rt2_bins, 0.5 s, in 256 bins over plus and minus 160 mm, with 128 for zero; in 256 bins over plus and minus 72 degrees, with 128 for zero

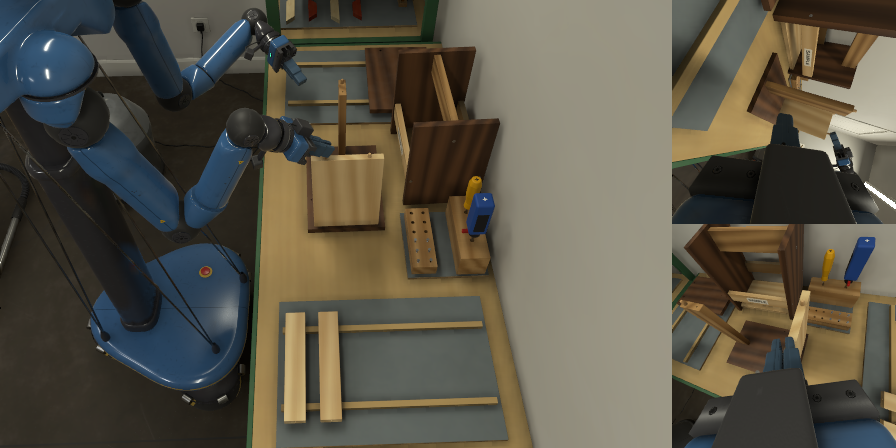R 525 -94 297, 70 34 -64, 43 -90 0, 6. L 458 319 144, 59 -73 -35, 22 -27 94, 0. Base. Camera 526 -1026 1278, 1 59 -80, 100 -2 0

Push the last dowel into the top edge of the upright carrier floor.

0 128 128 124 127 128 128 198 128 128 128 128 128 128 255 128 128 128
